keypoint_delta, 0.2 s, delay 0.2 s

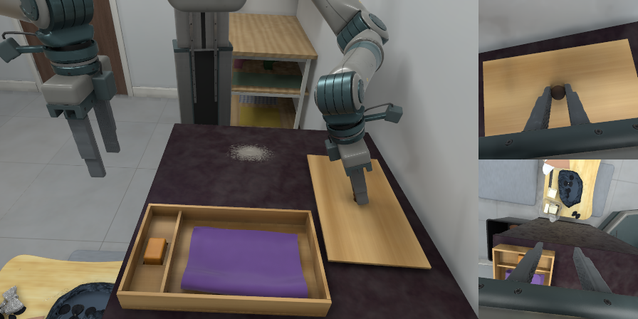R -230 340 432, 1 100 -1, 2 1 100, 62. L 293 462 487, 41 91 -2, -6 0 -100, 27. Base. Camera 497, 3 61 79, 100 -4 0

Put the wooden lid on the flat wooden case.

R499498502498501502498500502 L500499500501500516499501483 B500500500
